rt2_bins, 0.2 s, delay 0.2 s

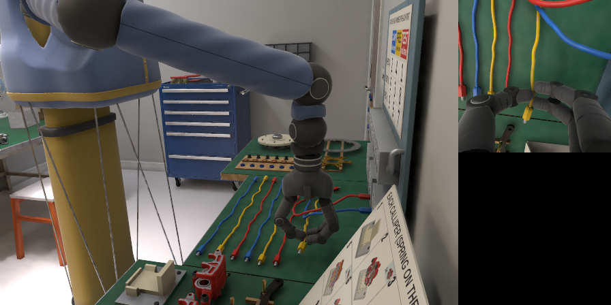R 859 -296 46, 0 1 -100, 97 23 1, 0, tips 0 -13 159, 15 7 161, -15 8 161. Base. Camera 1048 -1067 499, -42 86 -29, 90 43 -5

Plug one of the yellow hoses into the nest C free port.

0 131 128 134 130 125 179 255 128 128 128 128 128 128 128 128 128 128 128 128
